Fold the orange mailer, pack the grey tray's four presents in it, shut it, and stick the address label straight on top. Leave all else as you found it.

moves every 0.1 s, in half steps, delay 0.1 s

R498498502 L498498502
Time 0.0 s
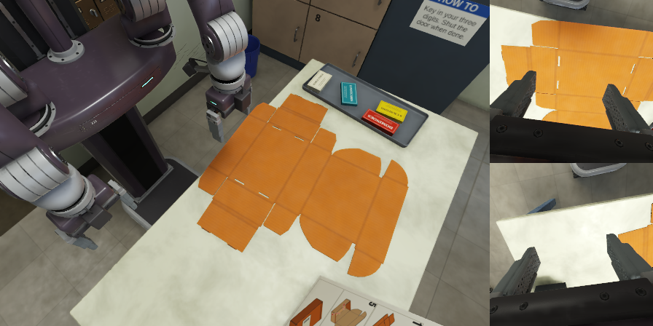C560 R430637288500600500559500581094e407518312 L491628348500600500559500581094e462519384

R498494502 L498494502
R498482502e500484500 L498484502e500486500
R498468502e502470498 L498468502e502468498
R498456502e502458500 L500454500e502456500
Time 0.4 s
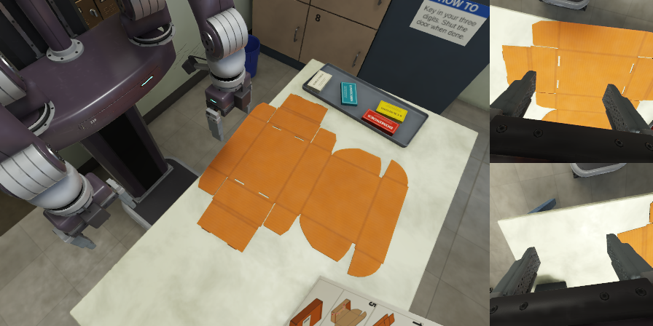C560 R430633288500600500559500581094e407514312 L491625349500600500559500581094e462516384

R500446502e497452504 L500446500e497454504
R500450502e497454504 L498450502e496456503
R498454502e498458502 L498452502e498456502
R498458500e500460500 L498458502e500460500
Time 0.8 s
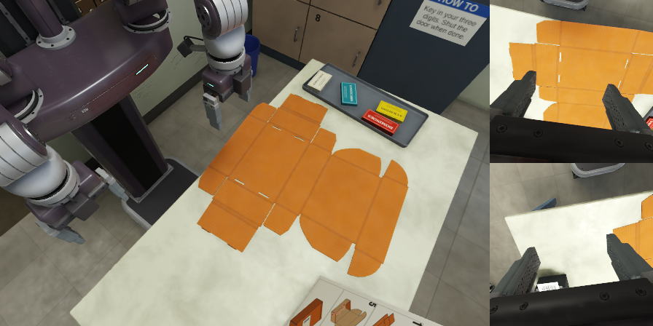C560 R430623288500600500559500581094e406505313 L491614349500600500559500581094e462506385

R498458500e500460500 L500458502e500460500
R498460502e502460498 L498462502e502460498
R500458502e502458500 L498460502e502458498
R500456502e502458500 L498456502e500458500
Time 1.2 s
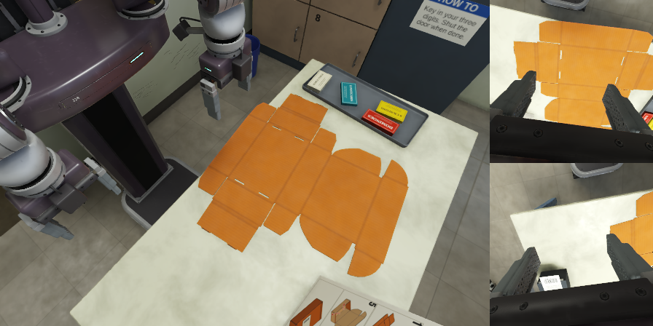C560 R430614288500600500559500581094e406496313 L491606348500600500559500581094e462498385

R498460502e502460498 L498458502e500460500
R498470502e507466493 L498468502e505464493
R498484502e507480493 Le507480493
L500496500
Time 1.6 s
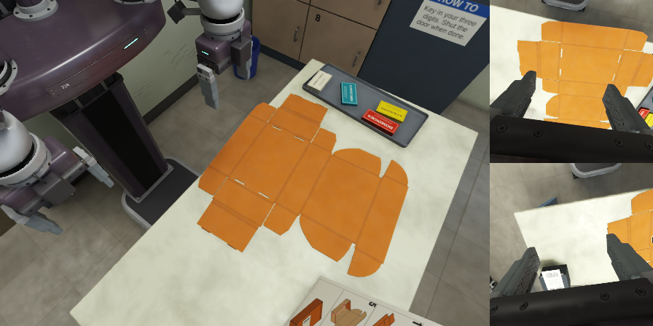C560 R430608288500600500559500581094e407489312 L491599349500600500559500581094e462490384

hold
hold
hold
hold
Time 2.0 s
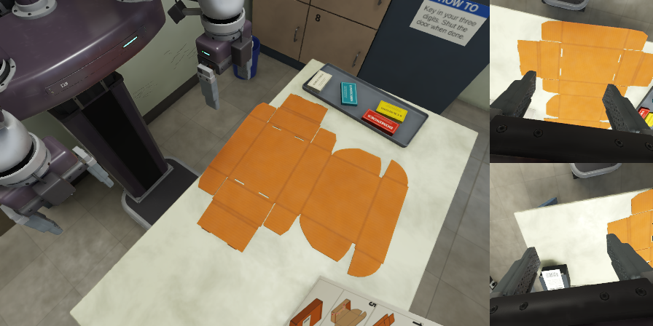C560 R430608288500600500559500581094e407489312 L491599348500600500559500581094e462491384

L498498502
hold
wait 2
R534518485495498495491 L530528514497494496491
R572540468491494491481 L560558526493490495481
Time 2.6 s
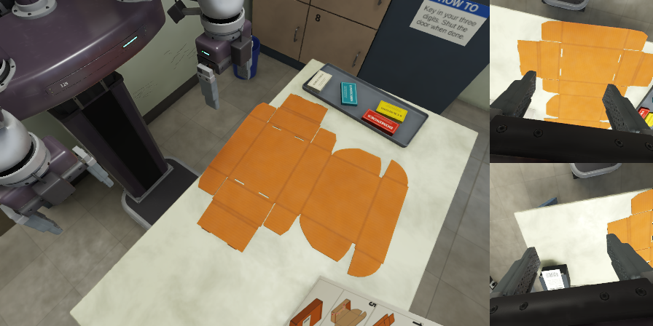C560 R432609287501600499559500581085e409490311 L493601349501600499558500582086e464492383

R596550463488492489500 L577574534493488493500
R601550468488492485491 L580574538493488491491
R600550476490492483500 L577572544492488489500
R595550483490492483490 L567570551492488487490
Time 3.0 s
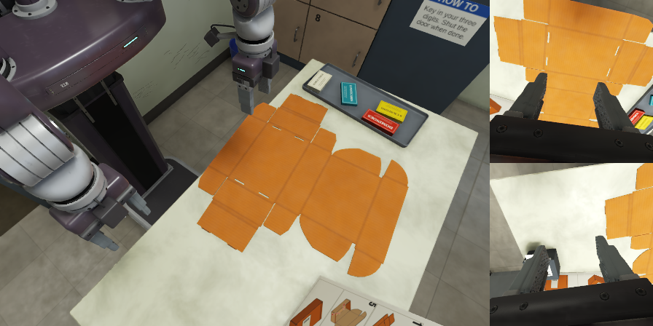C560 R453621280510599492554502584066e422501305 L510617356506600494551502586066e478501383

R591554490490494483500 L562570558494486485500
R592556494490494483491 L559572563496486486491
R593558500490492483500 L553572567496488486500
R592560506492492483491 L550570572496488486491
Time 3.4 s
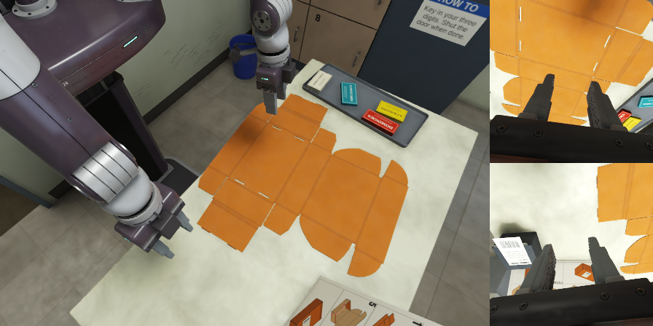C560 R472633278521597486550502587047e434515304 L523633368515598492542501591047e490513387

R587560515492492483500 L541570577496486486500e555560535
R583560519491492481490 L535568580496486486490e554560541
R578560526491492481500 L529566583498488486500
R575562530492492483491 L521564584498488486491
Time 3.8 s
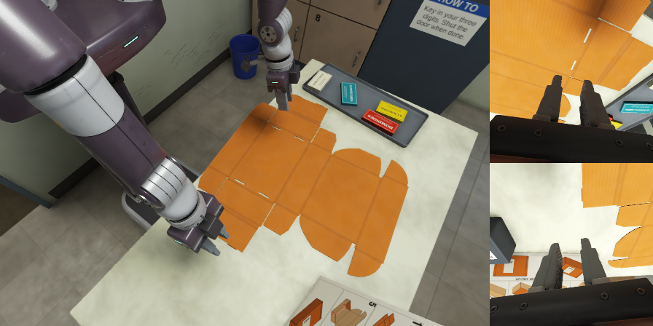C560 R490647281533593482545501589028e444530306 L531648384525597491534500594028e501525395

R569560533494492483500 L511560581498486486500
R563562536493492481491 L502562578498486486491
R558564539493492481500 L496560575498486486500
R552562539494494483490 L490556572496486486490
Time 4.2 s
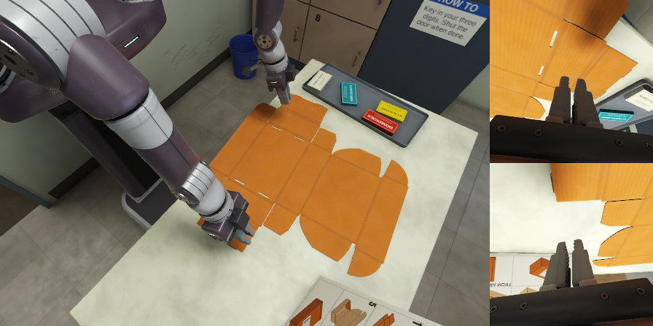C560 R504660288544587480540501592010e451547311 L533661401534594492524500597010e507539407

R544560543494494483500 L481554571496486486500
R536556544494494483500 L478548563498488488500
R520536530496494488500 L483530539499492492500
hold
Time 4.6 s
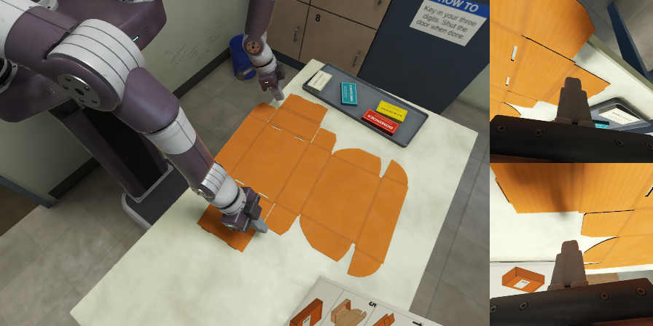C560 R512671296553582478537501593000e454561317 L530672413541591492517501599000e508550418

L496498501
hold
hold
hold
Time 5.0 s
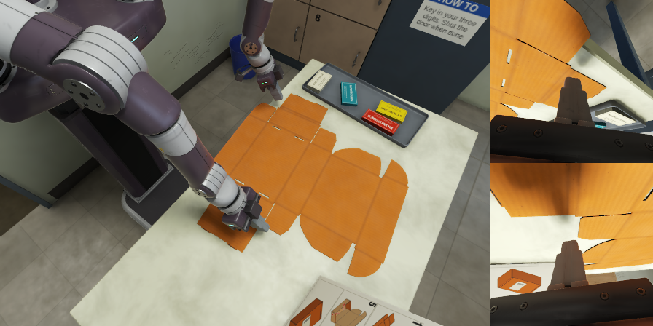C560 R512672296554581479536500593000e453561317 L530672413542591493516500599000e508551418

L496496503
R498496500
hold
hold
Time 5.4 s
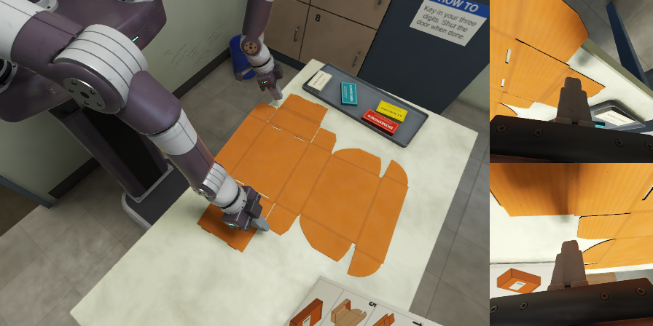C560 R513671296554581479536500593000e454561317 L530671413542591493516500599000e508550418

hold
R500530498500502498500 L505528505502500498500
R504560497 L510556513502498498500
R502554498 L505550509
R498524502 L498524502
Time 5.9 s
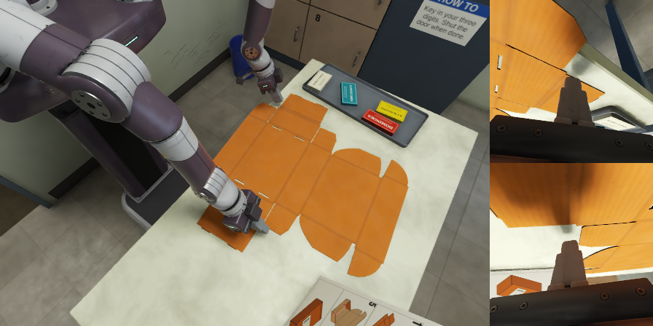C560 R513679295554581478537500593000e453570318 L531679415542590494515499599000e508559419

R482506513500500500500 L486506500500498500500
R465502525500498502500 L474500500500496502500
R452502531503498506500 L457500508501496504500
R444502532503498508500 L444502520501494506500
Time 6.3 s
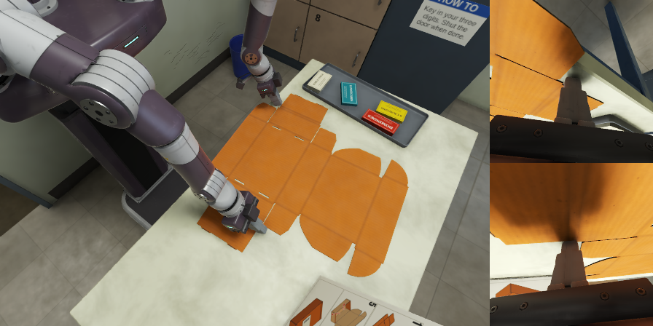C560 R509681299554581478536500593000e453569319 L529681415542590495514499599000e508560419

R442502532503498508500 L439502526501492506500
R440502532505498509500 L439502526501492506500
R440502534505496509500 L445500526499492504500
R442502536505496509500 L455498526498490502500
